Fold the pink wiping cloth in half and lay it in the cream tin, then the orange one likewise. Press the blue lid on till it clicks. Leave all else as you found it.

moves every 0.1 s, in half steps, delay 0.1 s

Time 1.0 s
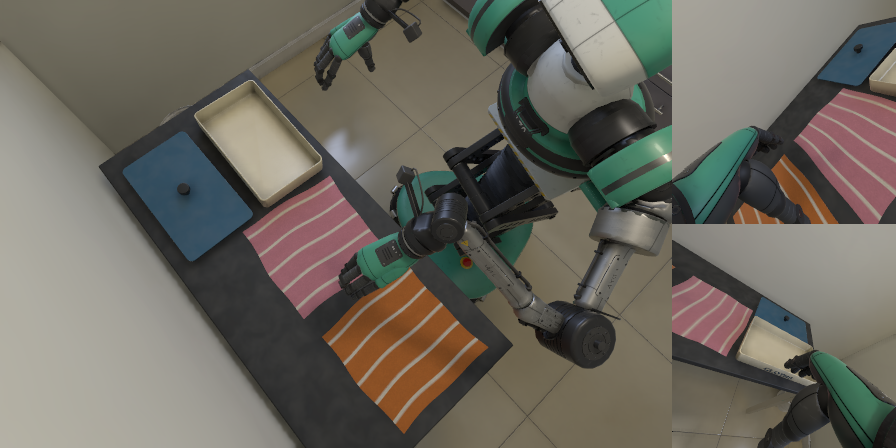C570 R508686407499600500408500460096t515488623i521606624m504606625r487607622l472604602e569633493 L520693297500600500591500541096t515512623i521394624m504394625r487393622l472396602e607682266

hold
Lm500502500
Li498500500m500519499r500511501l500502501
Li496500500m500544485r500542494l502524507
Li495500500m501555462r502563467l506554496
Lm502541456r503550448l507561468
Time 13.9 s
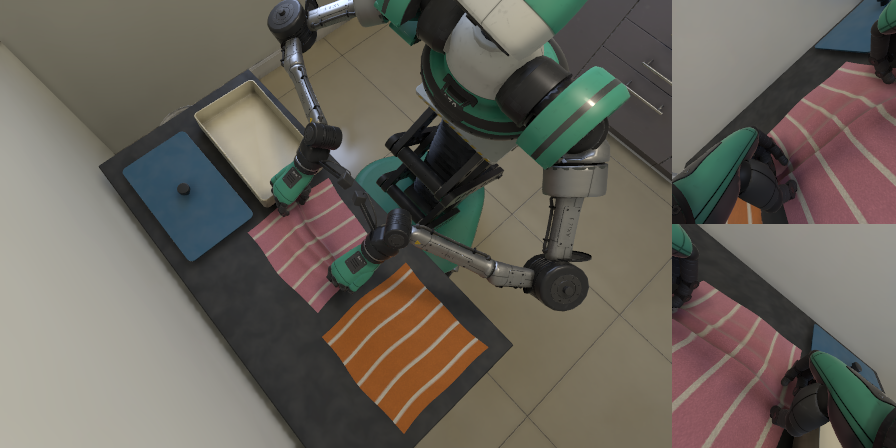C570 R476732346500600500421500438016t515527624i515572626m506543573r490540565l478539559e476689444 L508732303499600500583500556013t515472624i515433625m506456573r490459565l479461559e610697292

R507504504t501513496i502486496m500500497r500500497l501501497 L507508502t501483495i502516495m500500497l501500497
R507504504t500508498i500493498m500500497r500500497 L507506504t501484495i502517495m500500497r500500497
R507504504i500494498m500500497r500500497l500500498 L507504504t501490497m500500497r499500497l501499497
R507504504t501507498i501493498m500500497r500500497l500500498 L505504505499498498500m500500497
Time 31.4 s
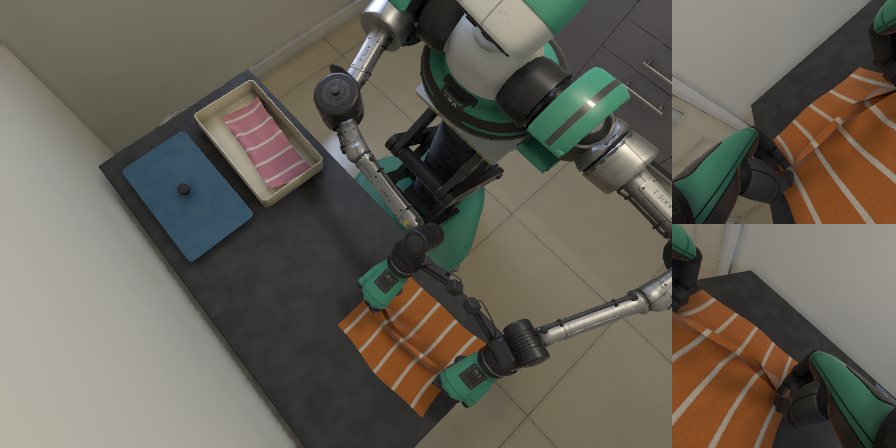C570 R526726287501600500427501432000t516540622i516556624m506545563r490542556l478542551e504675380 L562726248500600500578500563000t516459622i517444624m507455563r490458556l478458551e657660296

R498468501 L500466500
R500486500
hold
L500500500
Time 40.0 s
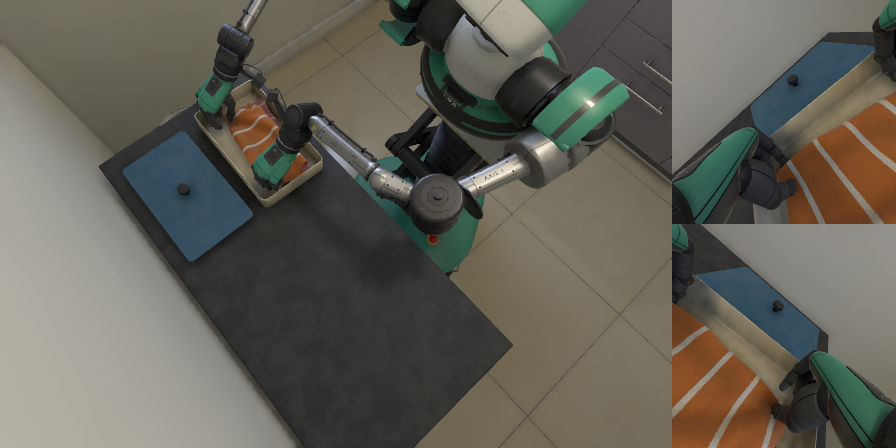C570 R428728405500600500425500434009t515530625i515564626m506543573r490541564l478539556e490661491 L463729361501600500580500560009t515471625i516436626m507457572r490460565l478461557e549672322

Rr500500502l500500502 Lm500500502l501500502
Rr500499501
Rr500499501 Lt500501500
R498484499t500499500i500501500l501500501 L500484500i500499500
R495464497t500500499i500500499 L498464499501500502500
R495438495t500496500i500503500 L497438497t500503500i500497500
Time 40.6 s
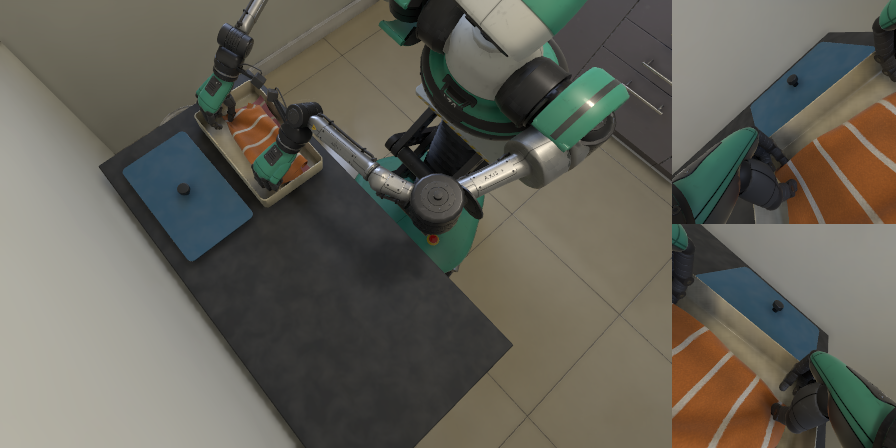C570 R428727405500600500425500434010t515529625i515564626m506543574r490540566l478539559e490661491 L463728361501600500580500560010t515471624i516435626m507457574r490460566l479461559e549671322

R496420493t500499500i500501500 L501418496t500501500i499500500
R489422476t500494500i500506500 L510416491t500504500i499496500e504458484
R480436450t500499500i500501500 L523430485500502500500e511462474
R472460421500502500500t500495500i500506500 L533452476500504500500
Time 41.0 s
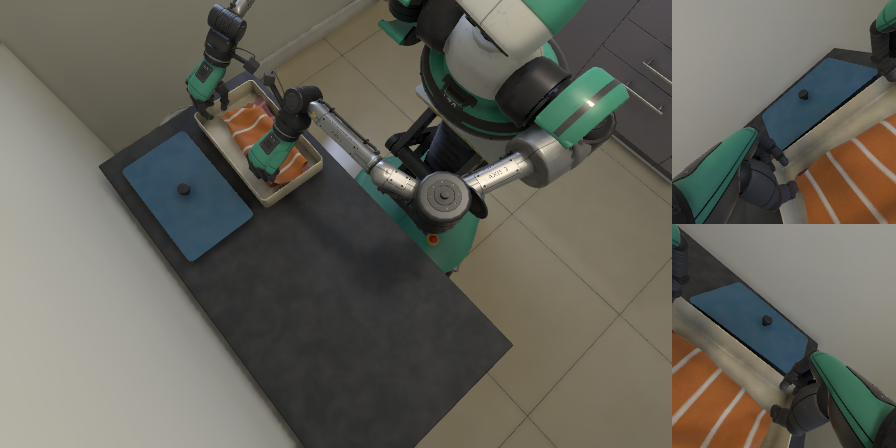C570 R426713403500600500425500434013t515527624i515567625m506544574r490540566l479539559e489660490 L463712360500600500580500560013t515473624i515433626m507457574r490460566l479461559e549665319

R464482402t500499500i500501500 L539470468499506498500
R463496396t500494500i500506500e442494406 L542482465
R461496397t500499500i499501500 L543484467500504500500
R461494397501502502500t500494500i499506500 L543482469500506500500
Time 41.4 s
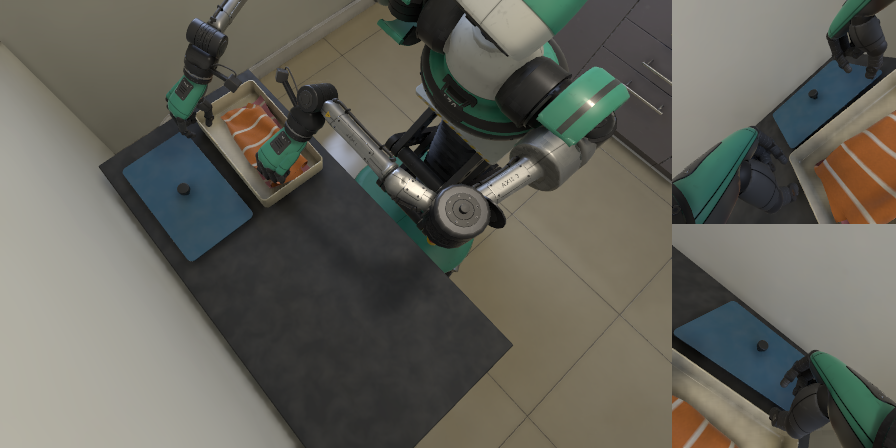C570 R419708384501600500425501434019t515523624i515571625m506544574r490540566l479539559e478659474 L471705355500600500582500558017t515476624i515431626m507457574r490460566l479461559e554662311

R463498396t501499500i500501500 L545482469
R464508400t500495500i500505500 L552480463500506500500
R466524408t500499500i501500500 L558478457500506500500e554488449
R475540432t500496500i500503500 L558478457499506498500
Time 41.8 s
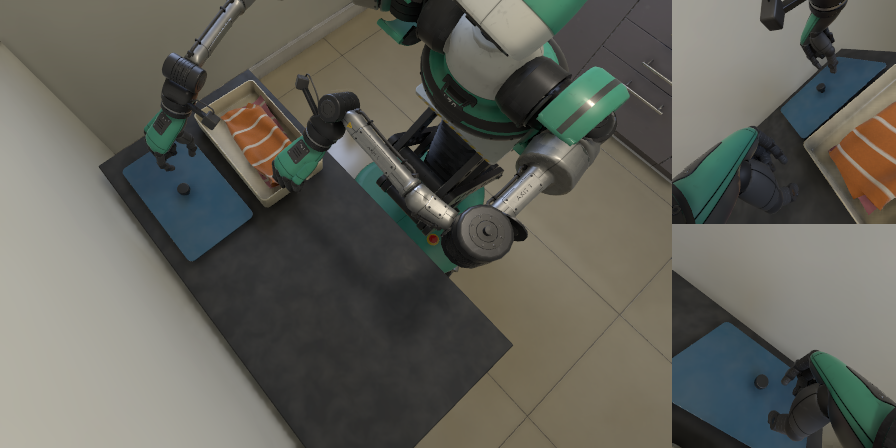C570 R411708363501600501424501435025t515519624i515575626m506544574r490540566l479539559e470659452 L481701348499600500584501554017t515476624i515431626m507457574r490460566l479461559e563661301

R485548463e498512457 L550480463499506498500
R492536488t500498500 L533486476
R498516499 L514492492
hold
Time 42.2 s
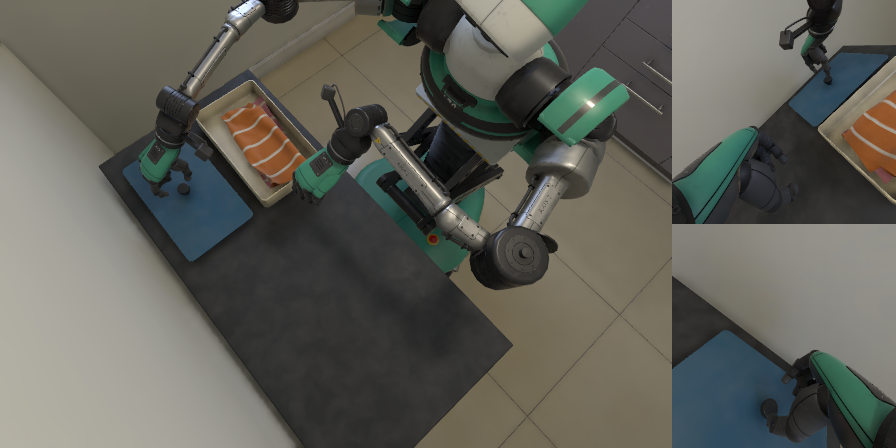C570 R407716353501600501424501435030t515515624i515578626m506544574r490540566l479539559e469662440 L491697340499600500586501551017t515476624i515431626m507457574r490460566l479461559e573660293

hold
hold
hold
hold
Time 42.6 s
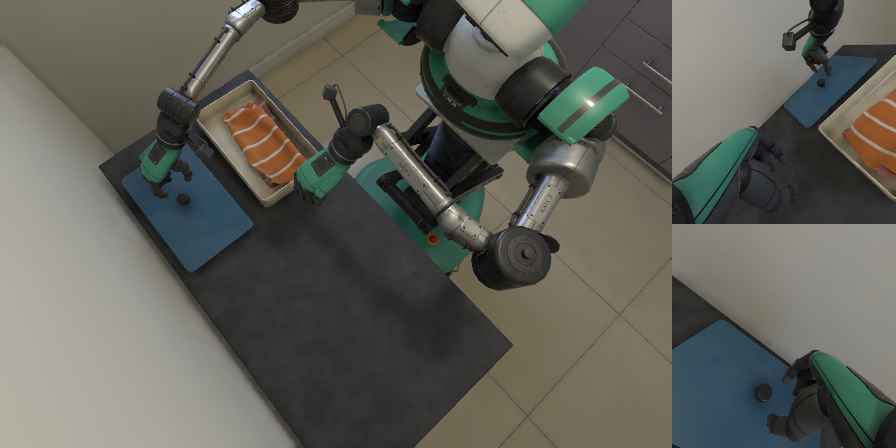C570 R407717353500600500424501435030t515515624i515578626m506544574r490540566l479539559e469662440 L491697340500600500586500551017t515476624i515431626m507457574r490460566l479461559e573659293

R502512491
R505524480t500502500i500498500
R506532471t500501500i500499500
R505534472t500503500i500498500
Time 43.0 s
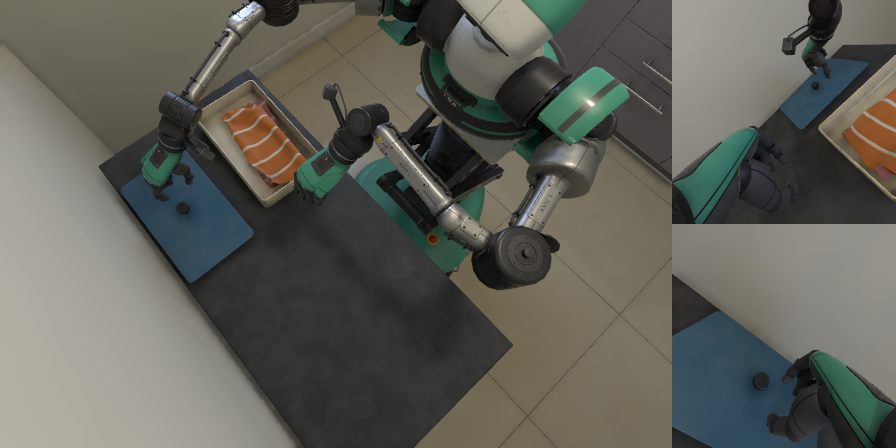C570 R407719351500600500424501435030t515516624i515578626m506544574r490540566l479539559e469663438 L491697340500600500586500551017t515476624i515431626m507457574r490460566l479461559e573659293

R503534481t500505500i500495500m500500499
R500528494t500501500i500499500m499500500
R500516500m500500501
Rt500499500m500500501
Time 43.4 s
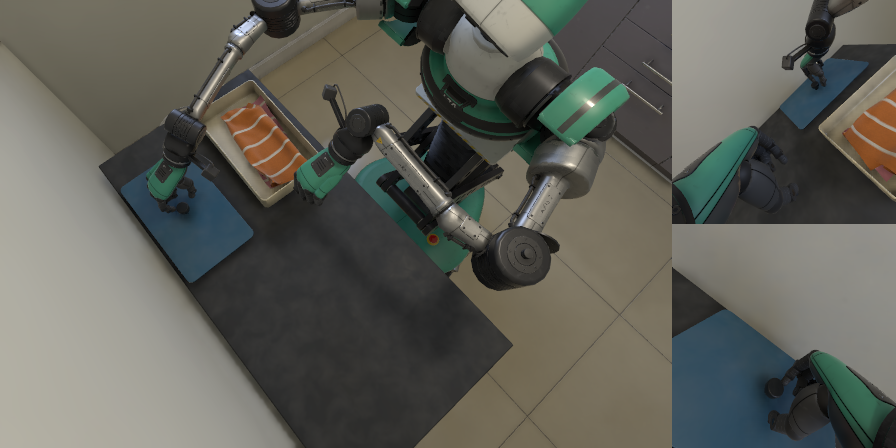C570 R408726347500600501424501435024t515520624i515574626m506543574r490540566l479539559e470666434 L491697340500600500586500551017t515476624i515431626m507457574r490460566l479461559e573659293

hold
Rt500502500i500497500
Rt500505500i500494500
Rt500505500
Rt500505500i500494500
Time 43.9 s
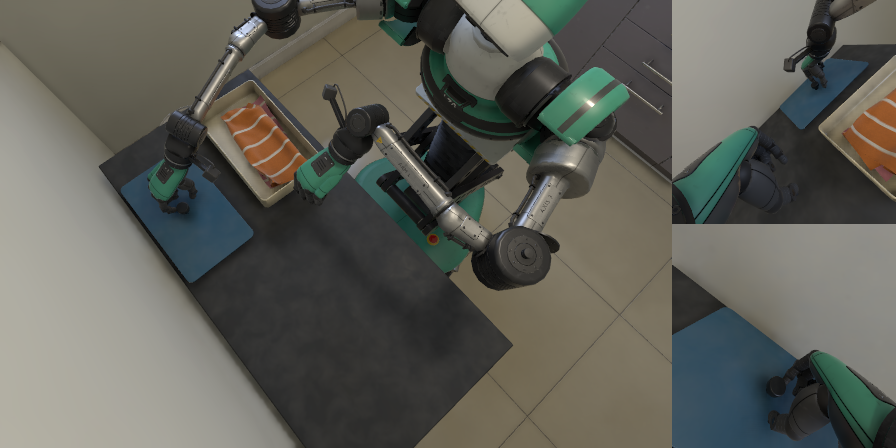C570 R408727347500600501424501435023t515520624i515573626m506543575r490540566l479539559e470666434 L491697340500600500586500551017t515476624i515431626m507457574r490460566l479461559e573659293

Rt500504500i500494500
Rt500504500i500494500
Rt500504500i500499499
Rt500504500
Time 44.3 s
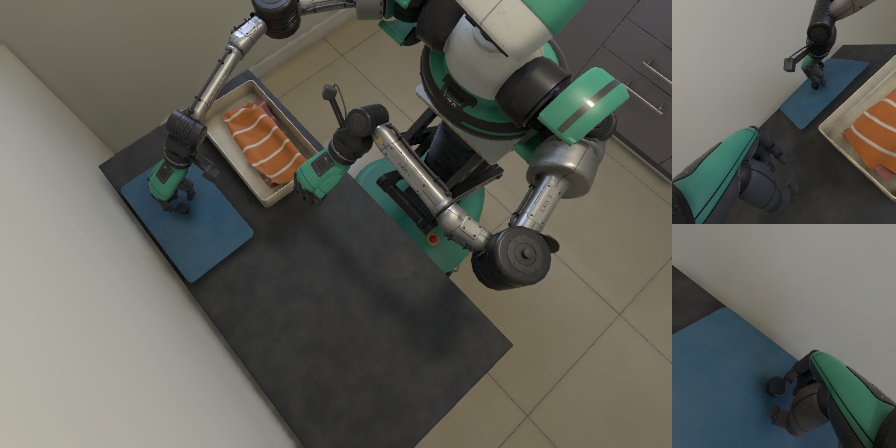C570 R408727347500600500424500435015t515526624i515567626m506543575r490540566l479539559e470666434 L491697340500600500586500551017t515476624i515431626m507457574r490460566l479461559e573659293

Rt500504500
Rt500504500
Rt500504500i500501500
Rt500504500i500502500
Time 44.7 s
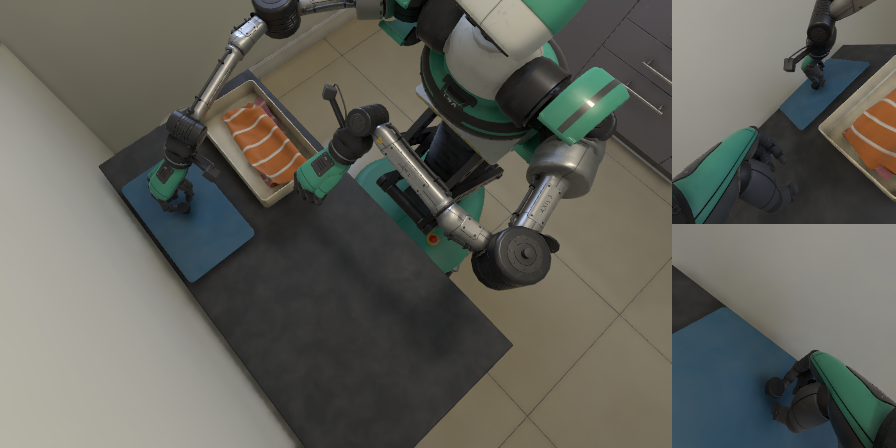C570 R408727347500600500424500435010t515530624i515568625m506543575r490540566l479539559e470666434 L491697340500600500586500551017t515476624i515431626m507457574r490460566l479461559e573659293

Rt500504500
Rt500504500
Rt500504500i500502500
Rt500504500
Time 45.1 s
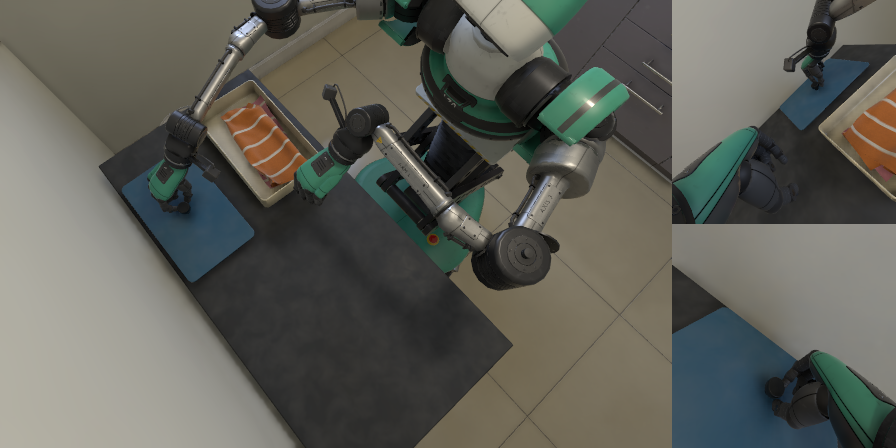C570 R408727347500600500424500435006t515536625i515570625m506543575r490540566l479539559e470666434 L491697340500600500586500551017t515476624i515431626m507457574r490460566l479461559e573659293

Rt500505500
Rt500503499i500497500m500500499
Rt501508496i501491498m500500497r500500498l500500498
Rt502514494i502485497r500500497
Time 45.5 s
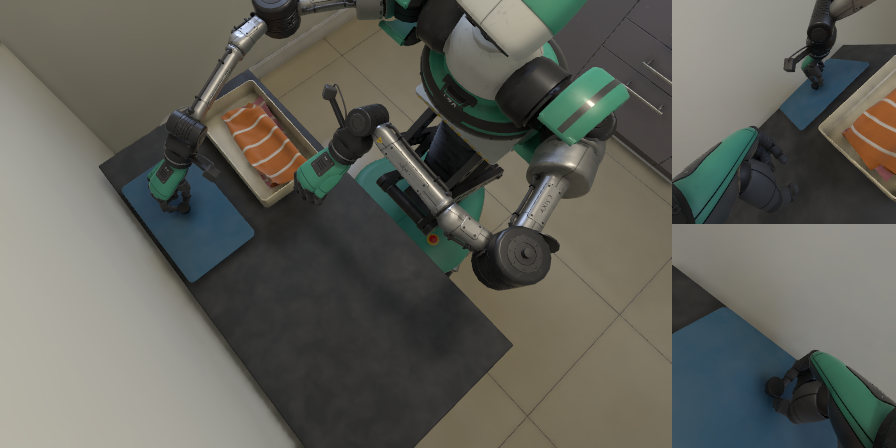C570 R408727347500600501424500435004t515538625i516570625m506543575r490540566l479539559e470666434 L491697340500600500586500551017t515476624i515431626m507457574r490460566l479461559e573659293

Rt501511495i501489497m500500497l501500497
Rt501502500i500498500m500500497r500500497
Rt500497502i499502501m500500497r500500497l501500498
Rm500500497r500500497l500500498
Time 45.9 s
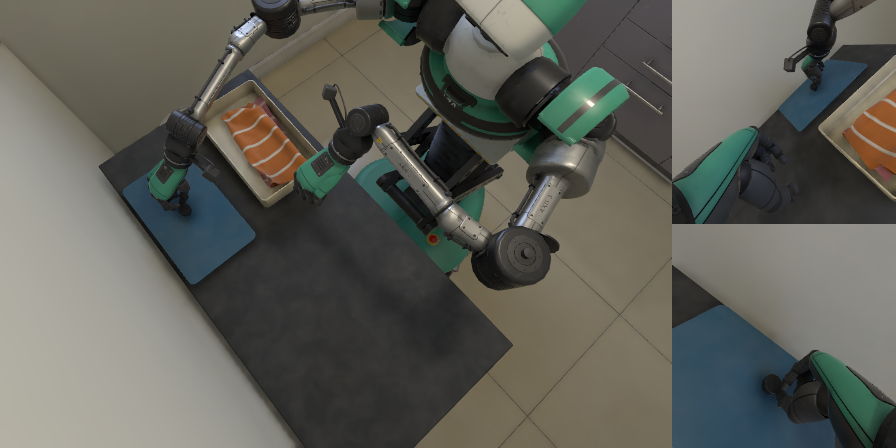C570 R408727347500600500424500435000t516548621i517560623m506544570r490540563l479539556e470666434 L491697340500600500586500551017t515476624i515431626m507457574r490460566l479461559e573659293

Rt499495503i499502502m500500505r500500504l499500504
Rt499498502i499501501
Ri499499501
Ri500496500
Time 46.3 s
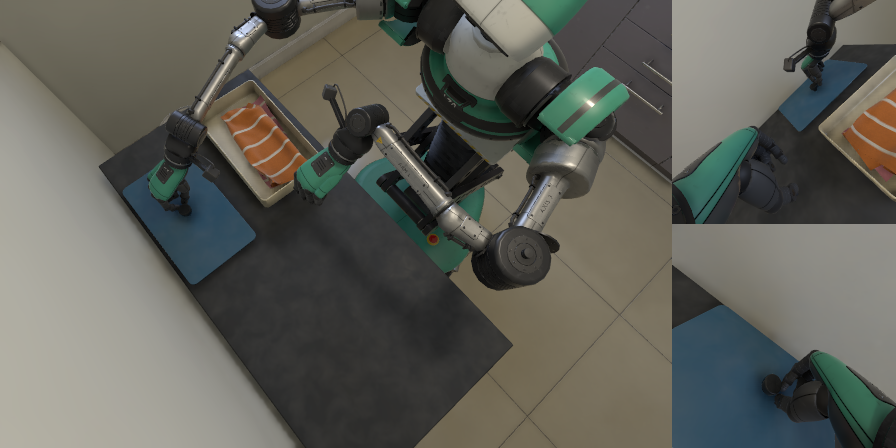C570 R408727347500600500424500435000t515542624i516563625m506543573r491540565l479539559e470666434 L491697340500600500586500551017t515476624i515431626m507457574r490460566l479461559e573659293

Ri500496500
Ri500495500
R500496500t500490500i500501500
R500490500i500501500
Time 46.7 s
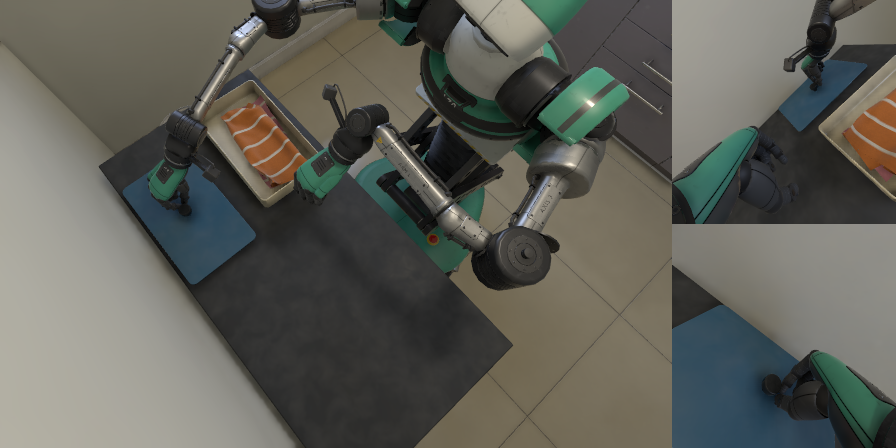C570 R408727347500600500424500435000t515543624i516559625m506544574r490540566l478539560e470666434 L491697340500600500586500551017t515476624i515431626m507457574r490460566l479461559e573659293

R500486500
R501486502t500494500i499504500
R502486501t500495500
R502484499t500495500i499506500
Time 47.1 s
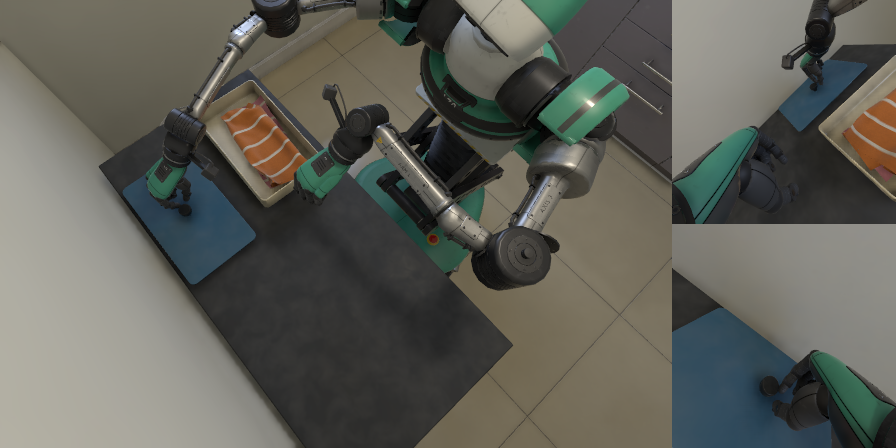C570 R408725347500600500424500435004t515533624i516560625m506544574r490540566l478539560e470665434 L491697340500600500586500551017t515476624i515431626m507457574r490460566l479461559e573659293

R500484500i500504500
R500484500t501495500i500505500
R500484500t500496500
R502484499t500494500i500505500
